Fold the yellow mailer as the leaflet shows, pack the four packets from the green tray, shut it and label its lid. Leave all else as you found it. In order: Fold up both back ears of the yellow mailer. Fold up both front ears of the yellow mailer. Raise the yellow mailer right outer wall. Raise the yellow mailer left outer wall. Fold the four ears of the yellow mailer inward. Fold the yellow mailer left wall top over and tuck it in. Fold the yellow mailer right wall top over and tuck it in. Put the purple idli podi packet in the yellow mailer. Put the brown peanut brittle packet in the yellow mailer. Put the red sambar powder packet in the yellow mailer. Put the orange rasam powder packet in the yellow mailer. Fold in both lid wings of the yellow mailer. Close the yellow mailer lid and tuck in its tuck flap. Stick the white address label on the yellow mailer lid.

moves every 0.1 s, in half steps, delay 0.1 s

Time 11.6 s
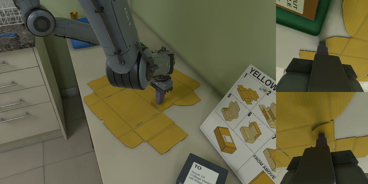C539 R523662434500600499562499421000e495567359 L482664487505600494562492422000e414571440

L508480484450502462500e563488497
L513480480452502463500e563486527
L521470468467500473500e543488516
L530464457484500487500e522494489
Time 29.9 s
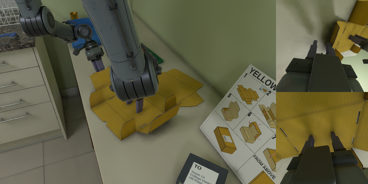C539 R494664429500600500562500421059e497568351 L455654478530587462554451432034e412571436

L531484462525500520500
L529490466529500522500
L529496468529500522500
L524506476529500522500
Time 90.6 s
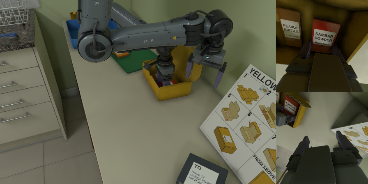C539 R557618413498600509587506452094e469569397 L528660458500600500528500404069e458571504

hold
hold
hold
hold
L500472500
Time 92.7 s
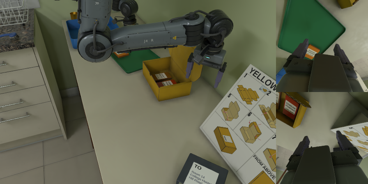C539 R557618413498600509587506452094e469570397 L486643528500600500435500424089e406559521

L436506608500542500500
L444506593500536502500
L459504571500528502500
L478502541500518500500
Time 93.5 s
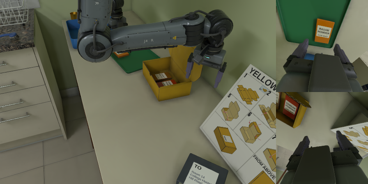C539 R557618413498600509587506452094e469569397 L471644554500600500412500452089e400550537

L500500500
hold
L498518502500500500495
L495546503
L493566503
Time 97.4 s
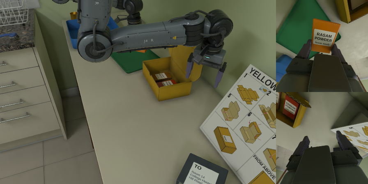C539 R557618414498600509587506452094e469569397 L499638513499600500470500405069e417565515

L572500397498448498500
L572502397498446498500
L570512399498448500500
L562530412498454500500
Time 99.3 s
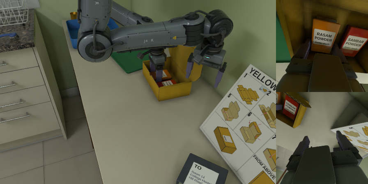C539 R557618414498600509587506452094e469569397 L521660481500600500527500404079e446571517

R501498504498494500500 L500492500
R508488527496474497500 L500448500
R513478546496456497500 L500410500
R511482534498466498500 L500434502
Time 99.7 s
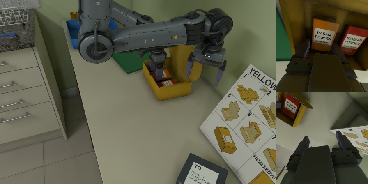C539 R558616417498600507593504464094e472570395 L521652481500600500527500404079e442571517

L500478502e486500486
R500500500 Le490500482
L499500496e492500483
R500500502500500500500 Le496500485
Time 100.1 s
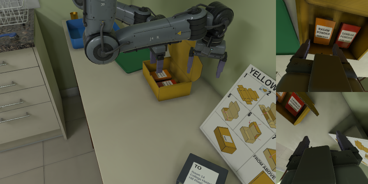C539 R559615420498600506596504473094e473570395 L521647481500600500527500404079e439571513

Le498500484
Le499500482
R503496505498494500500 L497492506500500500471
R510486530496472497500 L494458525
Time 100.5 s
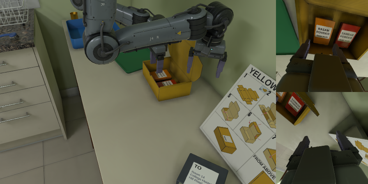C539 R559615421498600506596504474094e473570395 L521646481500600499527499404079e438571510

R516474557496450497500 L490430553498500500500
R517470575496440497500 L481440584494500499500
R514474583495442495500 L475464601492500499500
R500484597496458497500 L472474609492500497500
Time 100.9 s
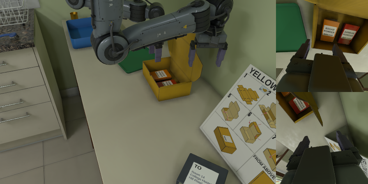C539 R562609434499600502599501511094e483571397 L518635495501600496527496404064e428568508

R488492609498474498500 L477474612492500497500
R478500618 L493472614492500499500
R478504610500498500500 L521470604492500499500e561508456
R481504586 L563470578492500497500e592518493
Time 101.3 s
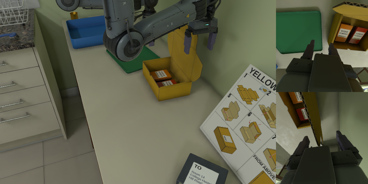C539 R559608457500600500596500528094e492570402 L515629519503599489527489404050e432568493

R487504559 L589474552492500497500e605518517
R494502529 L583480528494500499500
R496500512 L558486517496500499500
L529494508
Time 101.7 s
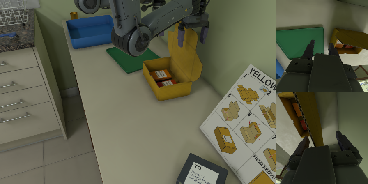C539 R557609468500600500596500527094e494570405 L532623529504599484527483405050e450570497

L510498501
hold
hold
R504502501
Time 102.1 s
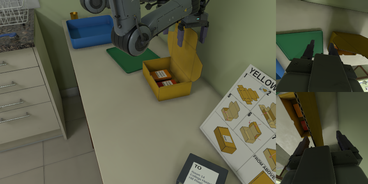C539 R556609469500600500596500527094e494570405 L534623530505598483527483405050e452570497

R519510505
R533518509
R529516510
R518512505
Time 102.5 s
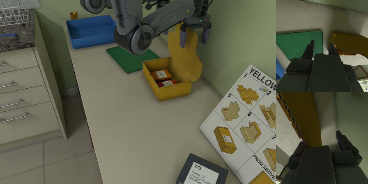C539 R562612470500600500596500527094e498569408 L534623530505598483527483405050e452570497

R500510500501500496500 L500500500
R488506496503500490500
R477510493505500482500
R471514490505500477500
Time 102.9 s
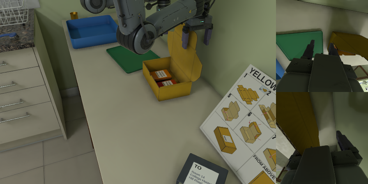C539 R561612470505600501596495527094e497570402 L534623530505598483527483405050e452570497

R467524489508498475500
R467536491508498473500
R471552492508498471500
R479560495508500471500
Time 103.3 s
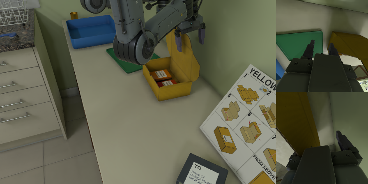C539 R555614468523597507593476527094e500570384 L534623530505598483527483405050e452570497

R494556499509500469500
R508552501509498467500
R520548503511498467500
R526538502510500471500
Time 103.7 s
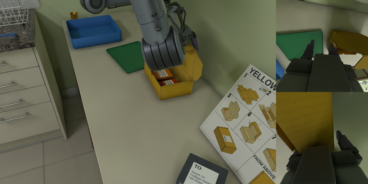C539 R554626469544589513585454525094e525560373 L534623530505598483527483405050e452570497

R507510497503500492500
R481482493495500518500
R469470491491498531500
R477464493489498533500
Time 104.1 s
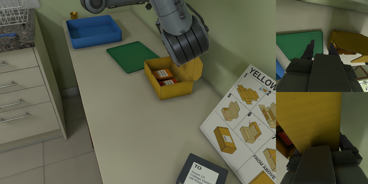C539 R554626469544589513586455524094e518563373 L534623530505598483527483405050e452570497

R485460494489500533500
R488462484491500533500
R500476445492500525500
R516488403494500515500
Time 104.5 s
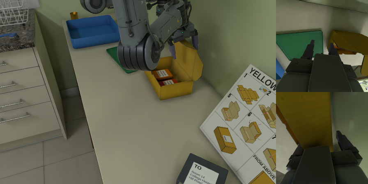C539 R551618465520598507594479527094e491571384 L534623530505598483527483405050e452570497

R527494383497500510500
R527494385499506510460
R528488395500526512460
R530482405502546512460
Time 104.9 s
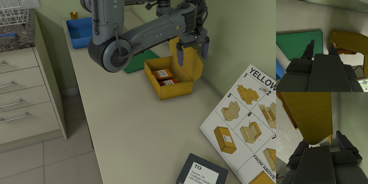C539 R557615438510599504597490520094e475571389 L534623530505598483527483405050e452570497

R529480427504564513500
R526482447506574515500
R526484463506578513468
R522492473506580513500
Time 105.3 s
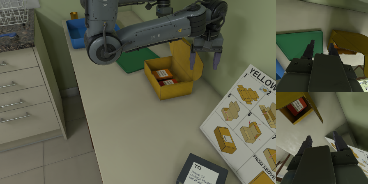C539 R562612425502600505597499475060e476571397 L534623530505598483527483405050e452570497

R515508482506578513500
R509524493506578513500
R506536503506578513500
R503542508508574513500
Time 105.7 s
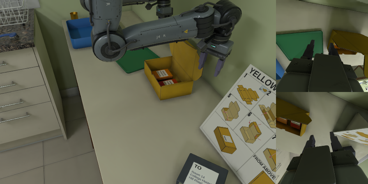C539 R565615422497599511565510424050e478571401 L534623530505598483527483405050e452570497

R499538510506558511500
R499528508503542507500
R501514504502522502500
R500506502500508500500
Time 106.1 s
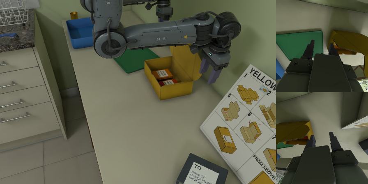C539 R565622424495598517529517406050e478570404 L534623530505598483527483405050e452570497

R500502500500502500500
hold
hold
hold
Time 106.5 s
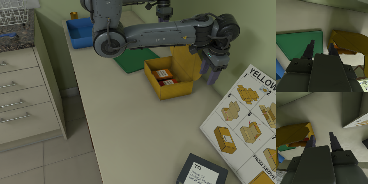C539 R565623424495598517527518405050e478570404 L534623530505598483527483405050e452570497

R504498517 L512500498
R507498531 L523498495
R505498531500502500500 L522498491
R497500522 L506500485
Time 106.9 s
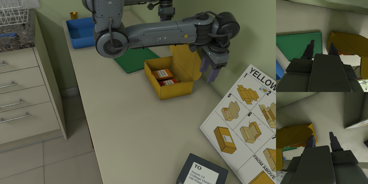C539 R566622429495598517527517405050e479570404 L538622529505599483527483405050e454570498

R481502507 L487502482
R467502503 L475502480
R461502506 L469502475
R458502508 L470502471
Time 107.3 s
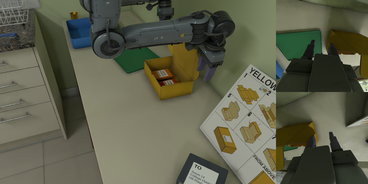C539 R561622429496599516526517405048e475570402 L533622526505599484527483405049e449570497

R456502512 L468502467
R456502514502498500500 L471502465498502500500
R465502517502492498500 L481502467498508498500
R476500523500482498500 L493500469501516496500
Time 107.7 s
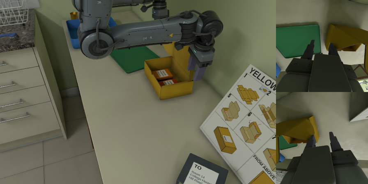C539 R552623431496598517529518406049e467569401 L527623520505598483525483405050e442569493

R488500525501468496500 L502500472501532494500
R498500526503452492500 L511500477501548492500
R508500529504428488500 L523500479504572488500
R517500533504408484500 L533500483504592484500
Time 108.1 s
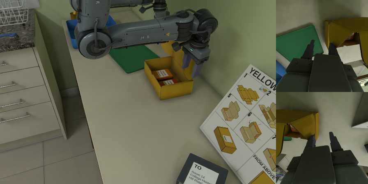C539 R551622437495599516562516423049e468569401 L530623514505599483487484402050e442569492

R521500535507400483500 L535500481505600482500
R521498537507398483500 L536498477505602482500e526502504
R516496539505396482500 L534498475505604482500e523502509
R515496539505398482500e525502508 L532496474505602482500e521502507
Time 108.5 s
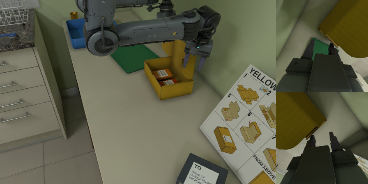C539 R556622445495599516599507491050e473569406 L537622510504599483420493440050e448570493

R509496534507408483500e518502503 L526496476505592482500e518500503
R502498527504420484500e510502503 L515498478504582484500e510500499
R493498517504434488500e500500502 L503498482502566488500e501500496
R485500508503452492500 L490500484501548492500
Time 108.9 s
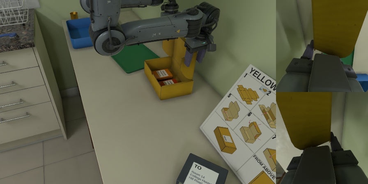C539 R556621451496599516586495551050e476570406 L541622505505599483400505499050e451570493

R468504497503474496500 L474504486501526496500
R459510492 L460510486
R455520489 L455520487
R459530488 L461530488
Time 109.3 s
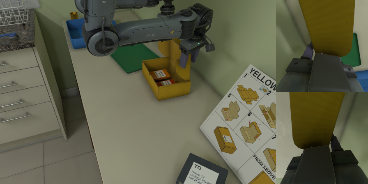C539 R549623450496598517579493561050e469569403 L534624502504599483401506511050e443569492

R467540491 L469538491
R475544492 L475544492
R485544494 L484544498
R493542495 L490540501
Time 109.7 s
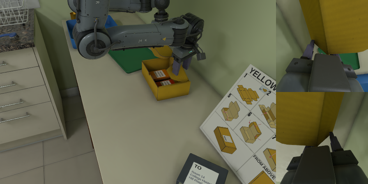C539 R543632448495598517579493561050e466569399 L528632501505598483401506511051e438569492

R497536493 L495536505
R499530492 L497530508
R501518494 L497516506
hold
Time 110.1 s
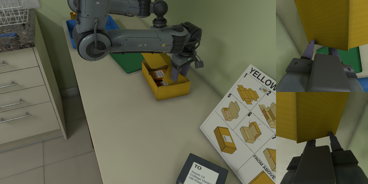C539 R543638447495598518579493561050e466569398 L528638502505598483401507511051e438569493

L498502502
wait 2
R542466506502500484500
R577436515506500471500
R561450511505500477500
